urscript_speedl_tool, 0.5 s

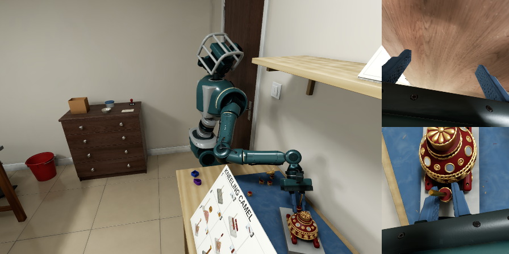R 416 657 623, 0 82 -57, -100 1 2, 21. L 243 325 1813, 77 55 32, 37 3 -93, 110. Base. Camera 733, -1 41 91, 100 3 0

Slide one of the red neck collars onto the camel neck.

speedl(in_tool([-0.006, 0.000, 0.004, 0.00, -0.01, 0.00]), a=5) # right
rq_move(171) # right
speedl(in_tool([0.000, 0.000, 0.000, 0.00, 0.00, 0.00]), a=5) # left
rq_move(0) # left
set_base([0.000, 0.000, 0.000])
